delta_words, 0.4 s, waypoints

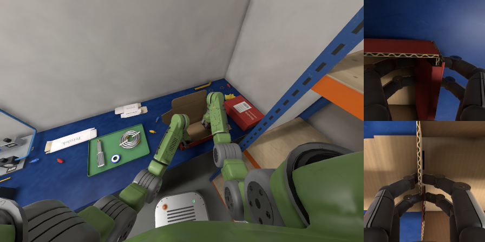R 188 720 476, 2 100 -5, -90 -1 -43, 0, tips 18 -11 148, 18 2 138, -18 6 140, -18 -8 140. L -7 739 347, 0 100 -1, -91 0 -41, 24, tips 18 21 128, 18 -19 127, -18 -20 127, -18 19 127. Base. Head -10 54. Camera 752, 0 81 59, 100 0 0

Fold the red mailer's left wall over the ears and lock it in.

R right 0 tipaway 0t500519491i500484491m500489495r500512494 L left 3 down 9 near 2 tipaway 0 close 24t500482494i500524489m500524489r500474488 B500500500
